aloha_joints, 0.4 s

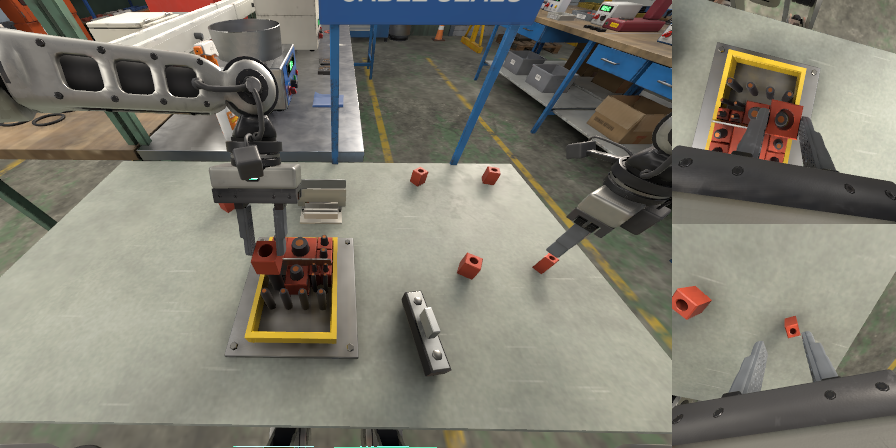R joints 119 83 -122 112 -88 86 -2, 363 -399 91, 0 0 -100, 49 -87 0, 43. L joints 105 31 -108 103 -53 90 -115, 330 107 127, -48 1 -88, 1 100 0, 36. Torso joints 409. Base. Head 0 49. Camera 118 0 420, 66 0 -75, 0 -100 0
[1.838, 0.550, -1.878, 1.795, -0.927, 1.568, -2.009, 0.33, 2.080, 1.454, -2.129, 1.955, -1.534, 1.502, -0.031, 0.39, 0.409, 0.000, 0.000, 0.000, 0.001, 0.850]

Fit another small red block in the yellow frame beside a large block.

[1.838, 0.550, -1.878, 1.795, -0.926, 1.569, -2.009, 0.27, 2.037, 1.468, -2.144, 1.925, -1.570, 1.449, -0.119, 0.39, 0.409, 0.000, 0.000, 0.000, 0.001, 0.849]
